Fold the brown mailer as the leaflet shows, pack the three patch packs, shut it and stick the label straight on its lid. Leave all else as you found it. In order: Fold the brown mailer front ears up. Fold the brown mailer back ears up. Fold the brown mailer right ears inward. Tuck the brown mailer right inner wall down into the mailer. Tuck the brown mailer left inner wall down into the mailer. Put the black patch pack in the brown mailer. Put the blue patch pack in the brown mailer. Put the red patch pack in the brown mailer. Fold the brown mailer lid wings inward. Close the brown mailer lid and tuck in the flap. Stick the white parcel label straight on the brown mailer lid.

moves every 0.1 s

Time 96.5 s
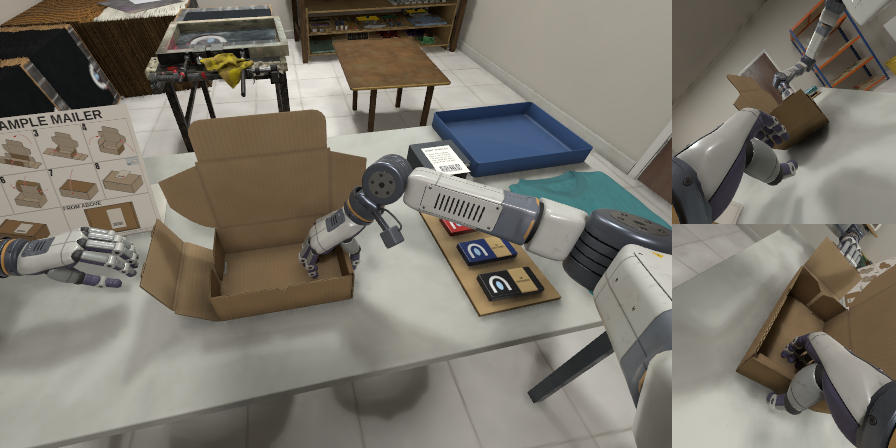C545 R500633349506600501401506485061t515510624i521586625m504585625r487580622l473581609e592583318 L406620336563577512425564486035t515477624i521428626m504427625r487426622l472424610e380599255 E488546

hold
hold
L504500502
L509498503500500499500e499500498
L519496504500500498500
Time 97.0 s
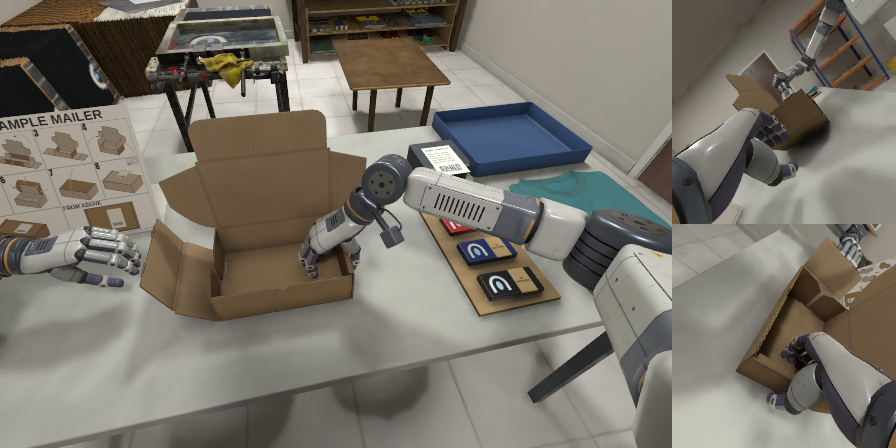C545 R500633349506600501401506485061t515510624i521586625m504585625r487580622l473581609e593583318 L408620337563576512425565486037t515479624i521427625m504427625r487426622l472424610e381599255 E488546

L527494506500499498500
L534493507500499497500
L535490508501500496500
L534489507501500495500
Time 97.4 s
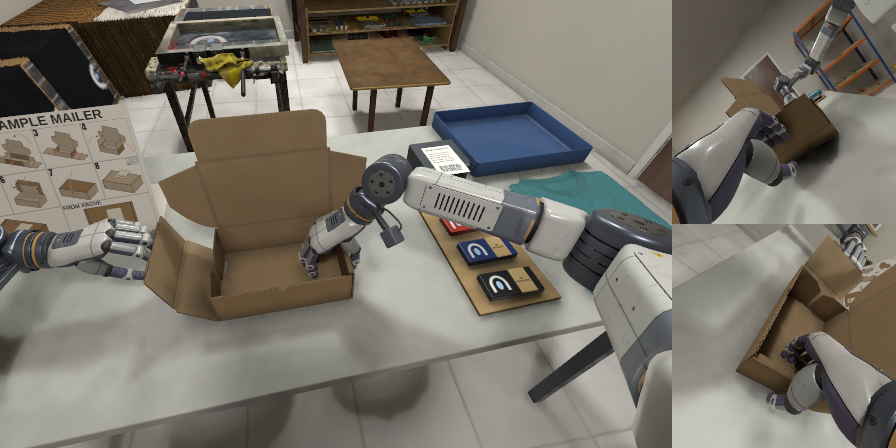C545 R500633349506600501401506485061t515510624i521586625m504585625r487580622l473581609e592583318 L420617339566574513428567486037t515479624i521427625m504427625r487426622l472424610e383602254 E488546

L533489508501500494500
L533493507501500495500e509507504
L533496508501500496500e509507504
L533501507500500497500
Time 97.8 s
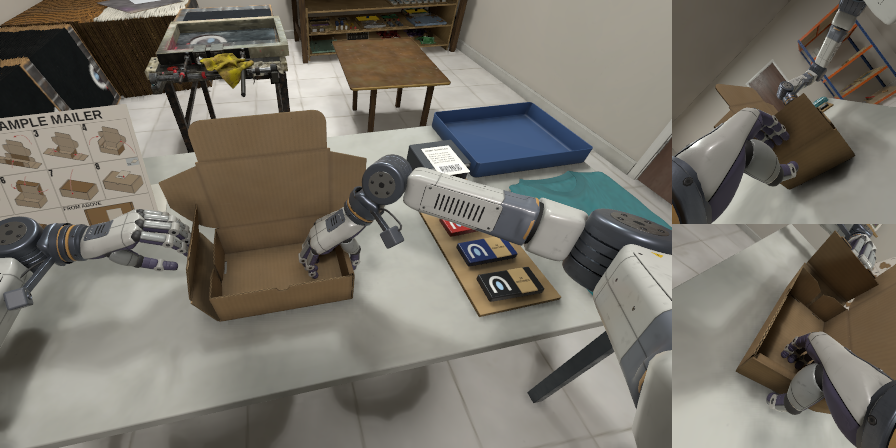C545 R500633349506600501401506485061t515510624i521586625m504585625r487580622l473581609e592583318 L433613341571569514432572487036t515479624i521427625m504428625r487426622l472424610e386606256 E488546

L533505507500500497500
L530507507
L525507506
L515505504
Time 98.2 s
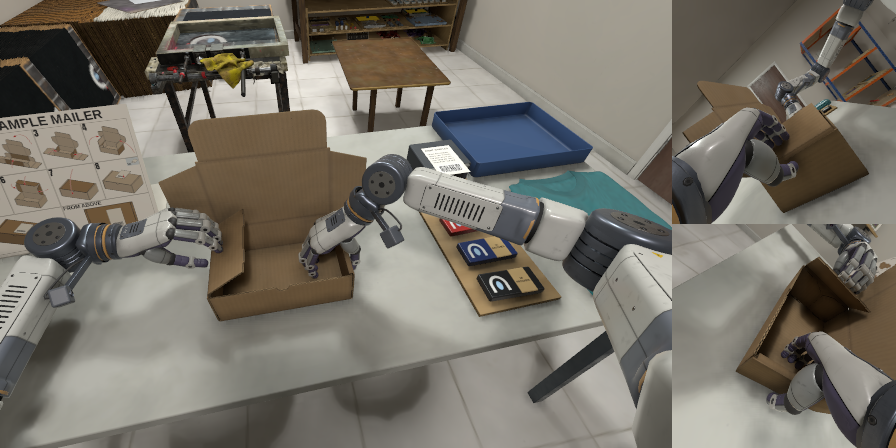C545 R500633349506600501401506485061t515510624i521586625m504585625r487580622l473581609e593583318 L445614344573567514434574487036t515479624i521427625m504429624r487426622l472424610e391610258 E488546

Lm500498501
hold
hold
L503503502499500503500t500497500i500501500m500499501r500506500l500506500
